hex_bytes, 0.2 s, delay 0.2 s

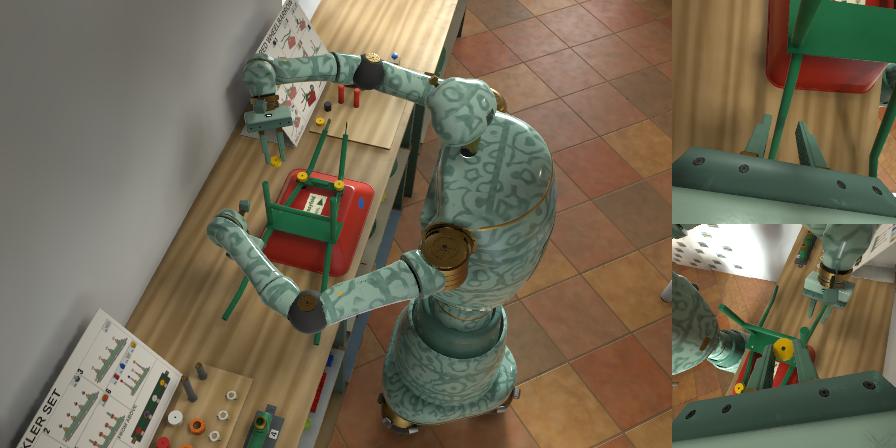R -148 1238 1117, 16 75 -64, -97 0 -23, 26. L -217 1439 967, 15 94 31, 90 0 -43, 34. Base. Camera 2391, 0 80 59, 100 0 0

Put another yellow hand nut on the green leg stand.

802801804800800800FFF7FF805805800800800B0280D9177FA
